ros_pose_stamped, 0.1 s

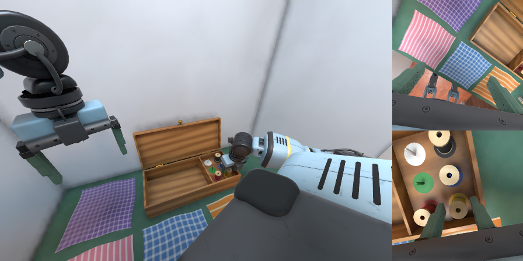R 350 -475 96, 22 -10 -97, -37 -93 1, 44. L 431 -29 405, 0 0 -100, 0 -100 0, 110. Base. Head -42 33. Camera 132 -60 616, 62 -56 -55, -67 -74 0
right_pose: {position: {x: 0.3500, y: -0.4753, z: 0.0961}, orientation: {x: 0.975, y: -0.188, z: 0.118, w: 0.028}}
right_gripper: {position: 0.0444}
left_pose: {position: {x: 0.4313, y: -0.0292, z: 0.4054}, orientation: {x: 1.000, y: 0.000, z: 0.000, w: 0.000}}
left_gripper: {position: 0.1100}
base: {forward: 0.0000, left: 0.0000, turn_left: 0.000}
head: {pan: -0.734, tilt: 0.577}

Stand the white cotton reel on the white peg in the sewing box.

right_pose: {position: {x: 0.3378, y: -0.4841, z: 0.1259}, orientation: {x: 0.971, y: -0.208, z: 0.113, w: 0.028}}
left_pose: {position: {x: 0.4312, y: -0.0290, z: 0.4056}, orientation: {x: 1.000, y: 0.000, z: 0.000, w: 0.000}}
